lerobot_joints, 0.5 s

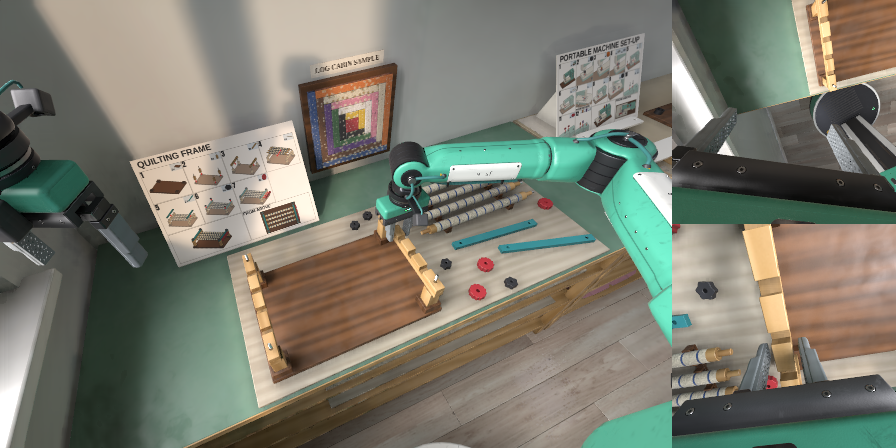R joints 87 56 -89 103 -92 89 68, 581 -310 114, 0 0 -100, 34 94 0, 34. L joints 120 28 -95 68 111 -107 -3, 664 196 426, 0 0 -100, -71 -71 0, 110. Torso joints 581. Base. Camera 296 112 709, 52 -42 -75, -67 -74 -5
{"right_j1.pos": 87.2, "right_j2.pos": 55.7, "right_j3.pos": -88.7, "right_j4.pos": 103.2, "right_j5.pos": -91.9, "right_j6.pos": 89.2, "right_j7.pos": 67.6, "right_grip.pos": 31, "left_j1.pos": 119.7, "left_j2.pos": 27.8, "left_j3.pos": -95.5, "left_j4.pos": 68.2, "left_j5.pos": 111.3, "left_j6.pos": -107.3, "left_j7.pos": -2.8, "left_grip.pos": 100, "t1.pos": 580.9, "forward.pos": 0.0, "left.pos": 0.0, "turn_left.pos": 0.0}

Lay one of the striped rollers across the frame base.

{"right_j1.pos": 88.4, "right_j2.pos": 55.8, "right_j3.pos": -87.9, "right_j4.pos": 103.3, "right_j5.pos": -90.7, "right_j6.pos": 90.8, "right_j7.pos": 67.5, "right_grip.pos": 32, "left_j1.pos": 119.8, "left_j2.pos": 27.8, "left_j3.pos": -95.5, "left_j4.pos": 68.3, "left_j5.pos": 111.3, "left_j6.pos": -107.3, "left_j7.pos": -2.8, "left_grip.pos": 100, "t1.pos": 581.0, "forward.pos": 0.0, "left.pos": 0.0, "turn_left.pos": 0.0}
